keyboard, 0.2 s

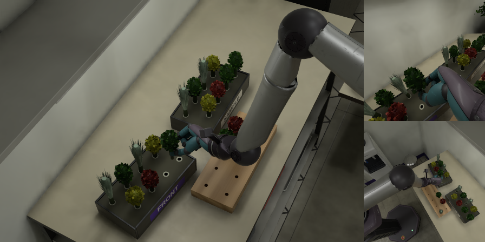R -88 1104 783, -79 61 -10, -12 0 99, 1, tips 15 35 124, 16 58 126, 7 44 66, -9 40 59, -21 38 54. Base. Camera 1257, -5 78 62, 100 6 0

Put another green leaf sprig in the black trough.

> a1 f1 x1
